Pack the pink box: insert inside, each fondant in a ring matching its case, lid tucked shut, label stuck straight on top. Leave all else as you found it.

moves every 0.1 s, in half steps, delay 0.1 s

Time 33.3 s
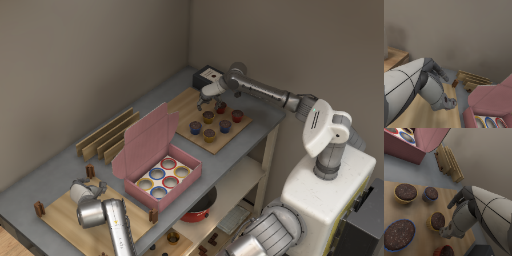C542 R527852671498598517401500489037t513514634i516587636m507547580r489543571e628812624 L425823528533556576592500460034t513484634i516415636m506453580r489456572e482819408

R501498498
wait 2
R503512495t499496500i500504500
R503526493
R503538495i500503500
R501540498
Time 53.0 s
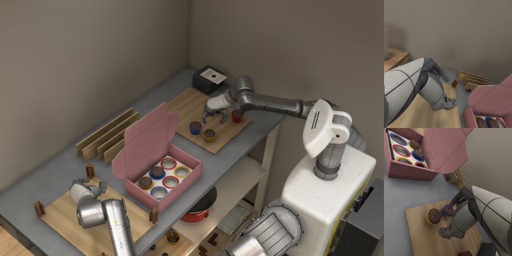C542 R536847647500599517400499501037t513514634i516588636m507547580r489544571e648813623 L425823528533556576592500460034t513484634i516415636m506453580r489456572e482819408

R582502587502504500500
R580500586502506500500
R575504581500506498500
R566512571500504498500
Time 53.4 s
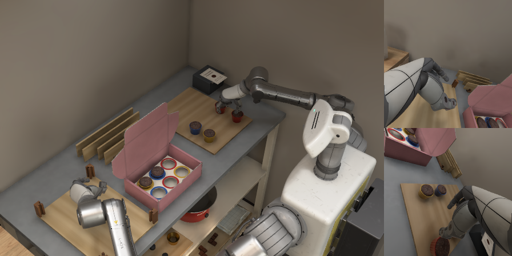C542 R554847667500599517400500504037t513514634i516588636m507547580r489544571e658807623 L426823528533556576592500460034t513484634i516415636m506453580r489456572e482819408

R547520551
R530524530
R513516511
hold
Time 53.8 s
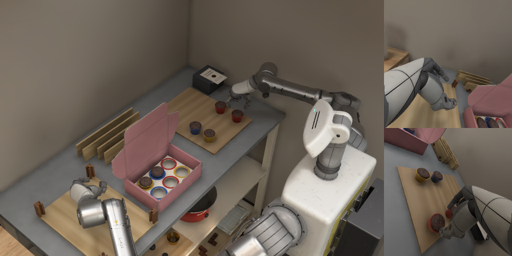C542 R561852675501599517400500505037t513514634i516587636m507547580r489544571e661806622 L426823528533556576592500460034t513484634i516415636m506453580r489456572e482819408

hold
hold
R501498498
hold
